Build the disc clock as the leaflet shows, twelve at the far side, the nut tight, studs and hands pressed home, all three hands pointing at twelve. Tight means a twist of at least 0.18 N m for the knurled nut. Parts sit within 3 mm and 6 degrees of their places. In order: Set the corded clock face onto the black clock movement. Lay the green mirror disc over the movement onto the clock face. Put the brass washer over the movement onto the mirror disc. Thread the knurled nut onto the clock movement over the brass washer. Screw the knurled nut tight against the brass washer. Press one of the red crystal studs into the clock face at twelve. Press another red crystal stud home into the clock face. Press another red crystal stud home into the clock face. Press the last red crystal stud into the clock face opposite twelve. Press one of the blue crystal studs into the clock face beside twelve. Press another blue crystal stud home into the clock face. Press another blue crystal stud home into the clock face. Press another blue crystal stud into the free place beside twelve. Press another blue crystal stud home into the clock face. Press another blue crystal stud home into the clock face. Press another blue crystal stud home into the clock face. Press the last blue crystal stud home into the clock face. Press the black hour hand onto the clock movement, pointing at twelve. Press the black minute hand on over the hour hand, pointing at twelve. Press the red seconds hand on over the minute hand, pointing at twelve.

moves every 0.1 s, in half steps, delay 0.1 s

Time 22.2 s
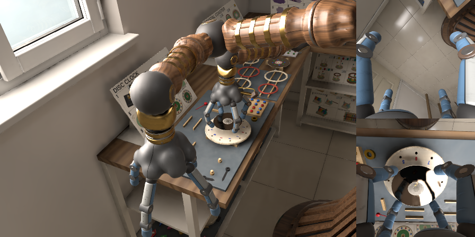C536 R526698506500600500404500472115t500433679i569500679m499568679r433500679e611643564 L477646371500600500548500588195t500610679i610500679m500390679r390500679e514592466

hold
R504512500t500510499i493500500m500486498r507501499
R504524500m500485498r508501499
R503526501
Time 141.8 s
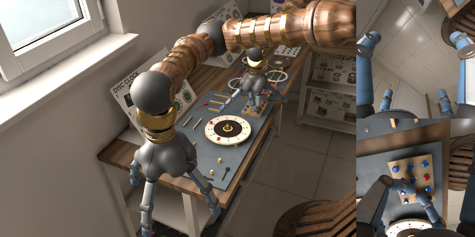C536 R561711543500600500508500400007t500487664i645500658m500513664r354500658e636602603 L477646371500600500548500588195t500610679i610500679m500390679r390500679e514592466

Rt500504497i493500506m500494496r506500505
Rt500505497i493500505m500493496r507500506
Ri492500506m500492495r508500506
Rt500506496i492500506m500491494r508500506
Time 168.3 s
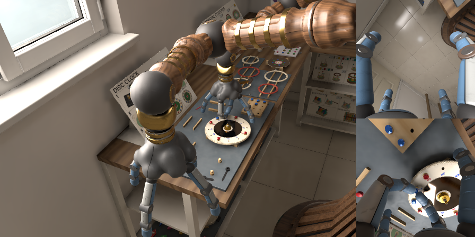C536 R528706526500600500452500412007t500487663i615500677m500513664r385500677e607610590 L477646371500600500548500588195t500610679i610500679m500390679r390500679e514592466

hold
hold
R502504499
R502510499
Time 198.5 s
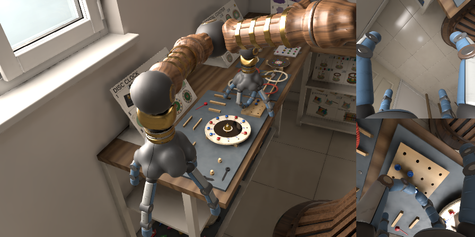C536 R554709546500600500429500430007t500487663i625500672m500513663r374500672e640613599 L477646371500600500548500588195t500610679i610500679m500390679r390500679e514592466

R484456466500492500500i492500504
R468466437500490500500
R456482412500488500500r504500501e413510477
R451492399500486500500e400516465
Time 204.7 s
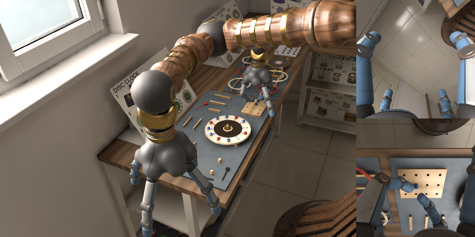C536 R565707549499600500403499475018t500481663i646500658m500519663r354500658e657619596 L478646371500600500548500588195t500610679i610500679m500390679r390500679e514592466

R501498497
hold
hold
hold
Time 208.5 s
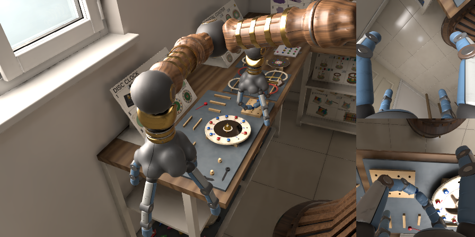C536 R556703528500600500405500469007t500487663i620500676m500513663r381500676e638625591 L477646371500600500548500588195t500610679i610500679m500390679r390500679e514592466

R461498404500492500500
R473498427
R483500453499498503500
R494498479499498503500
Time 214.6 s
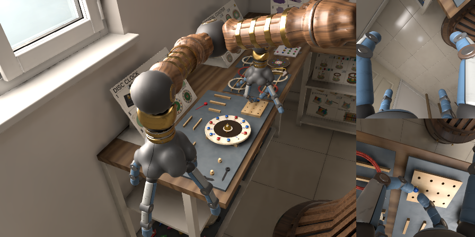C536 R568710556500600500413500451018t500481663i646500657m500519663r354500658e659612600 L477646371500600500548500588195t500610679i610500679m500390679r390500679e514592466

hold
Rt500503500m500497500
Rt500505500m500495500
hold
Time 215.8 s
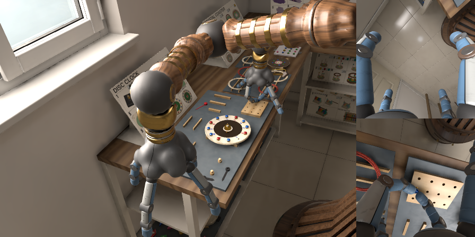C536 R568711556500600500413500451007t500487663i642500661m500514663r358500661e659613600 L477646371500600500548500588195t500610679i610500679m500390679r390500679e514592466

Rt500506496i496500503m500491494r508500506
Rt500507495i495500503m500490493
R501498497i495500503r502500502
R501488497i494500504r500500499
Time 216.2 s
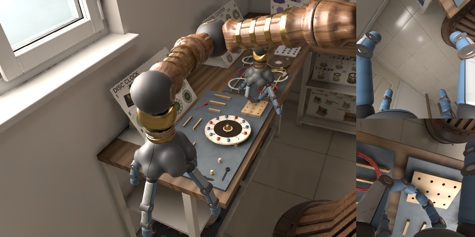C536 R568711556500600500413500451007t500487663i634500668m500514664r370500670e659613600 L477646371500600500548500588195t500610679i610500679m500390679r390500679e514592466

R500474496500498500500i492500505r500500499
R493458481500486500500i492500505r502500501
R480452461502474499500r508500505
R465466428502462499500
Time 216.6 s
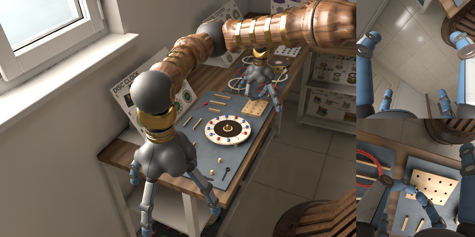C536 R567705553500600500417500445007t500487663i624500673m500514664r372500671e655609602 L477646371500600500548500588195t500610679i610500679m500390679r390500679e514592466

R451486401500454500500i497500501r506500503
R442494388500452500500
R441498386500452500500e367506476
R445498384500450500500i496500502r503500501
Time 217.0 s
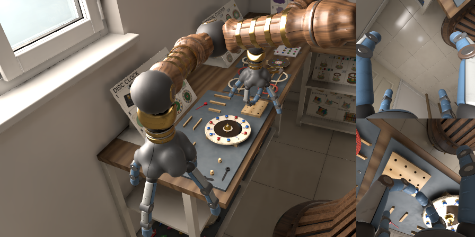C536 R558701535500600500436500423007t500487663i621500675m500514664r379500675e636610600 L477646371500600500548500588195t500610679i610500679m500390679r390500679e514592466

R445498386500450500500
R444498387498452501500i496500502r504500502
R444498389498452501500
R447498394499454503500
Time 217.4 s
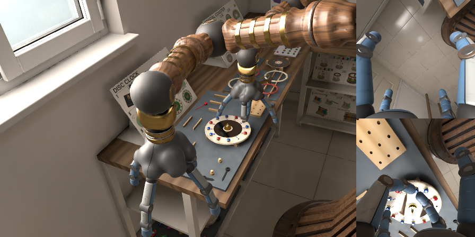C536 R545701510501600500469501405007t500487663i618500677m500514664r382500676e608611590 L477646371500600500548500588195t500610679i610500679m500390679r390500679e514592466

R453500405499460503500e404494437
R469506433499472503500
R483512464499484503500
R494510485498494501500
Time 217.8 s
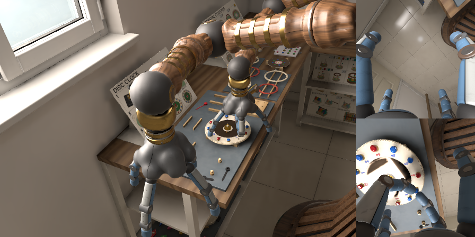C536 R535702490500600501499501400007t500487663i617500677m500514664r384500677e588610577 L477646371500600500548500588195t500610679i610500679m500390679r390500679e514592466

hold
hold
R503498501501500502500
hold
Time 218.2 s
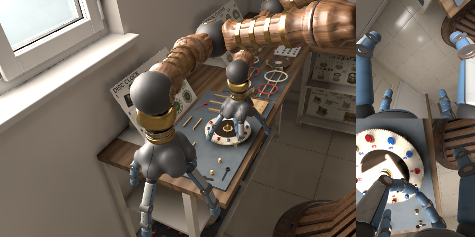C536 R534704488500600500502500400007t500487663i617500677m500514664r384500677e586611575 L477646371500600500548500588195t500610679i610500679m500390679r390500679e514592466

hold
hold
hold
R503500503
R505500502
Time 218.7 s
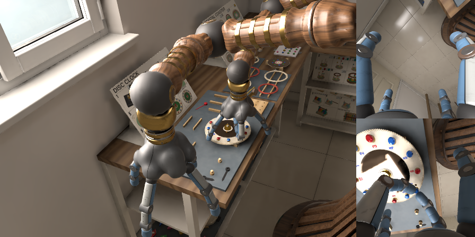C536 R534703488500600501502501400007t500487663i617500677m500514664r384500677e586611575 L477646371500600500548500588195t500610679i610500679m500390679r390500679e514592466

hold
hold
hold
R501506502
R501512502
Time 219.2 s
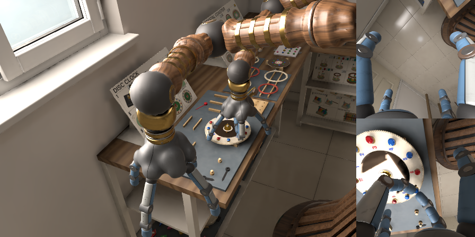C536 R535704488500600500502500400007t500487663i617500677m500514664r384500677e586611575 L477646371500600500548500588195t500610679i610500679m500390679r390500679e514592466

R502512499
R502508499
hold
hold
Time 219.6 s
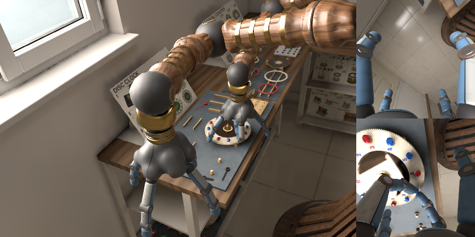C536 R535706488500600500502500400007t500487663i617500677m500514664r384500677e587612575 L477646371500600500548500588195t500610679i610500679m500390679r390500679e514592466

hold
R502504499
R502512499
R503514501
R503512501
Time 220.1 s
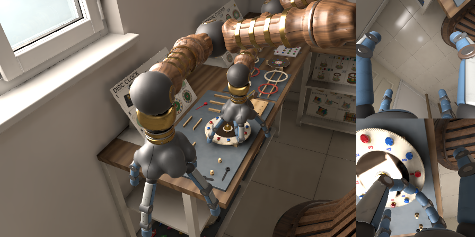C536 R535708488500600500502500400007t500487663i617500677m500514663r384500677e587613575 L477646371500600500548500588195t500610679i610500679m500390679r390500679e514592466

hold
R503510501
hold
hold
R503504501t500503498m500495497
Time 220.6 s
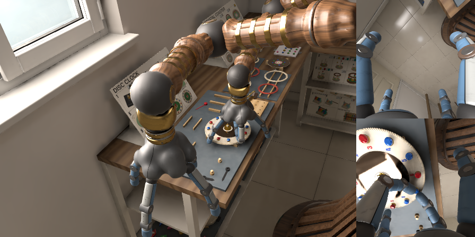C536 R535708488500600500502500400007t500487663i617500677m500514663r384500677e587613575 L477646371500600500548500588195t500610679i610500679m500390679r390500679e514592466

R503498501t500500501m500499500
R502496499t500499500m500501500
R502492499
R503484501t500499500
R499476498500498500500t500495500i511500494m500505500r489500494
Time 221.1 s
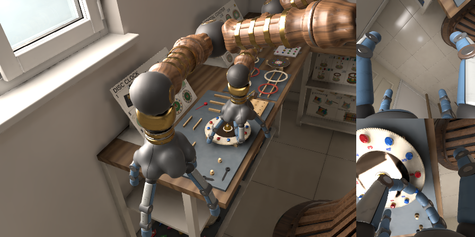C536 R535707488500600500502500400008t500487663i617500677m500515663r384500677e587613575 L477646371500600500548500588195t500610679i610500679m500390679r390500679e514592466

R484478481500488500500t500492500i517500490m500507500r483500490
R466486458500478500500i517500490r481500489
R443494434500468500500i516500489r482500488e429482440
R428498419500458500500i513500490r487500490e417480421
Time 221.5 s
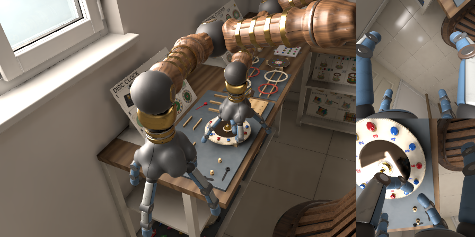C536 R531703484500600500511500401021t500480663i631500669m500520663r368500669e582611571 L477646371500600500548500588195t500610679i610500679m500390679r390500679e514592466

R423498410500454500500i510500492e417482411
R422498408498454501500r496500496e423480406
R420498409499456503500r495500496
R422500413499456503500i501500499
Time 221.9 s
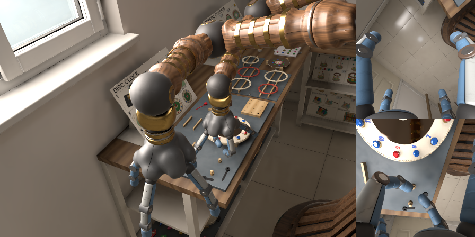C536 R512703462501600501546500411024t500479663i645500658m500522663r358500661e560605546 L477646370500600500548500588195t500610679i610500679m500390679r390500679e514592466

R431508420499458503500
R441518433499464503500r499500499
R465528460499478503500e482504440
R488532486
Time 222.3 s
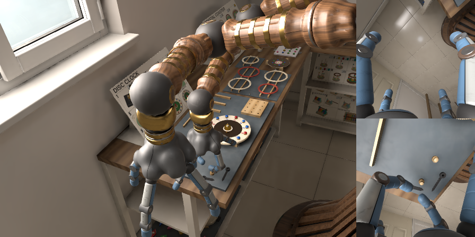C536 R499706447501600501568500427024t500479663i645500658m500522663r354500657e553604530 L477646370500600500548500588195t500610679i610500679m500390679r390500679e514592466

R501520502
R503506503
hold
hold
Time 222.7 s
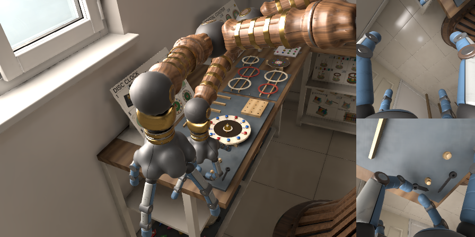C536 R497710445500600500571500429024t500479663i645500658m500522663r354500658e553606526 L477646371500600500548500588195t500610679i610500679m500390679r390500679e514592466

R502514499500496500500
R502526499500494500500
R502524499
R503514501
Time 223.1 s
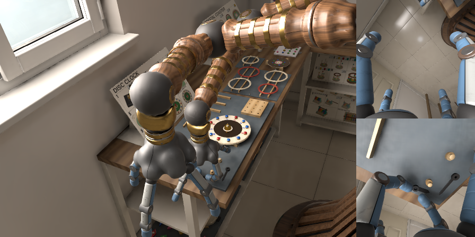C536 R497713445501600500572500431024t500479663i646500658m500522663r354500658e553607525 L477646370500600500548500588195t500610679i610500679m500390679r390500679e514592466

hold
R503500501
hold
Rt500503500m500497500
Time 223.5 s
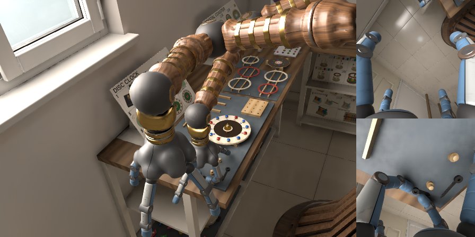C536 R497715445500600500572500431023t500479663i646500658m500522663r354500658e554608524 L477646371500600500548500588195t500610679i610500679m500390679r390500679e514592466

Rt500505500m500495500
Rt500505500
Rt500505500m500495500
Rt500505500m500495500
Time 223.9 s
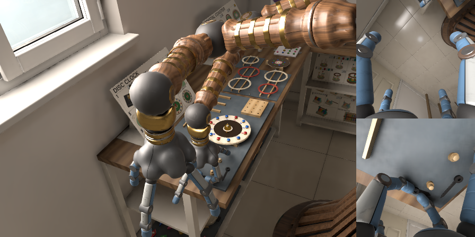C536 R497715445500600500572500431014t500484663i646500658m500517663r354500658e554608524 L477646371500600500548500588195t500610679i610500679m500390679r390500679e514592466

Rt500501500m500495500
Rt500501498i499500501m500498498r502500501
Rt500503497i493500506m500496496r506500505
Rm500498497r508500506
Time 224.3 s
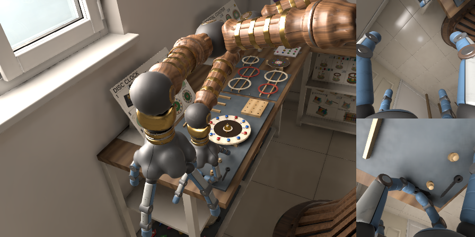C536 R496715445500600500572500431009t500485663i645500658m500514662r356500659e554608524 L477646371500600500548500588195t500610679i610500679m500390679r390500679e514592466

Rt500504498i492500506m500496497r508500506
Ri492500506r508500506
Ri492500506r508500505
Ri492500505r508500505
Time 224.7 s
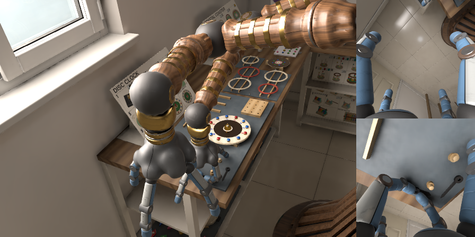C536 R496715445500600500572500431009t500486662i635500666m500515662r365500666e554608524 L477646371500600500548500588195t500610679i610500679m500390679r390500679e514592466

R504498500i492500505r508500505
R503486501i492500505r506500504
R503474501499502503500i492500505r506500504
R505466507499518503500i492500504r505500503
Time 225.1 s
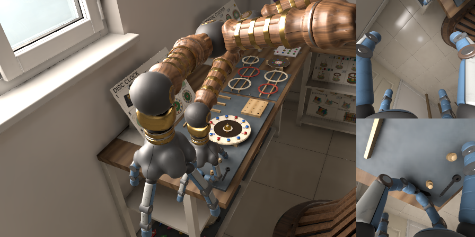C536 R497713445500600501572500431009t500486663i628500671m500515662r374500672e553608524 L477646371500600500548500588195t500610679i610500679m500390679r390500679e514592466

R510466513500540500500e503490523
R513462523500560500500e506492532
R516458530500574500500e514500540
R519462537500580500500e521508546
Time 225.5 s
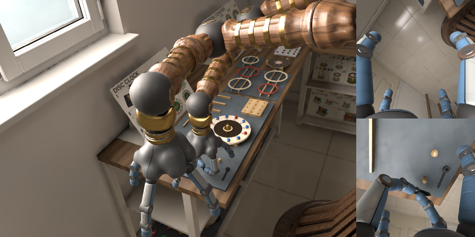C536 R498706448499600500544501410009t500486663i622500674m500515662r378500674e554606530 L477646371500600500548500588195t500610679i610500679m500390679r390500679e514592466

R524472542500580500500e525514546
R528482547499580498500e532520547
R530490553499582498500e537526548
R531496556500582500500e541530548
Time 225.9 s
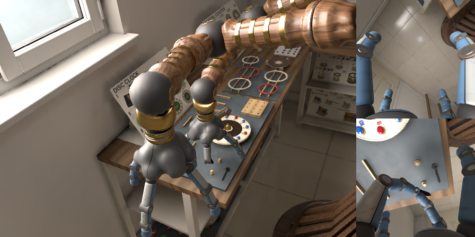C536 R503700458500600500484500401009t500486663i622500674m500515662r378500674e560609541 L477646371500600500548500588195t500610679i610500679m500390679r390500679e514592466

R531498556500582500500e545534547
R529498557499582498500e548534543
R531500556499580498500e552538539
R531500556500580500500e555538536
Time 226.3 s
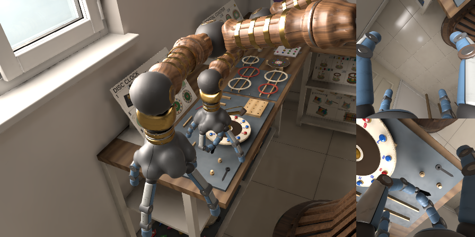C536 R510700472499600499424499435009t500486663i622500674m500515662r378500674e573618555 L477646371500600500548500588195t500610679i610500679m500390679r390500679e514592466

R532500558502582499500e557540533
R532500558502582499500e557540529
R531500556500580500500e562540525
R529498557500580500500e564540520
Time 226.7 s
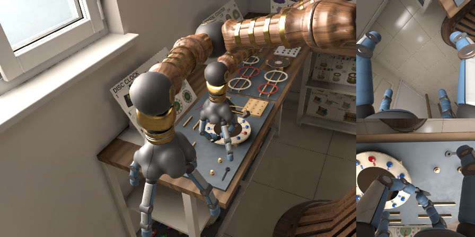C536 R515700483499600500401499484009t500486663i622500674m500515662r378500674e583625561 L477646371500600500548500588195t500610679i610500679m500390679r390500679e514592466

R531500556499582498500e564542515
R531500556499582498500e565544511
R529498557502580499500e564544504
R528498553502576499500e560540499
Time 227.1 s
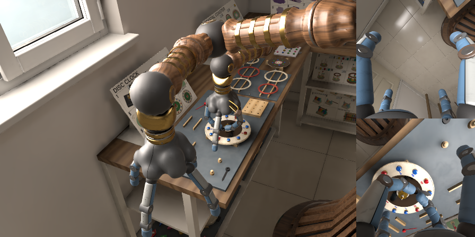C536 R522700498499600499414500552009t500486663i622500674m500515662r378500674e602637565 L477646371500600500548500588195t500610679i610500679m500390679r390500679e514592466

R528500547500568500500e554536495
R521500537500552500500e539526495
R513500523502532499500
R506500510502516499500
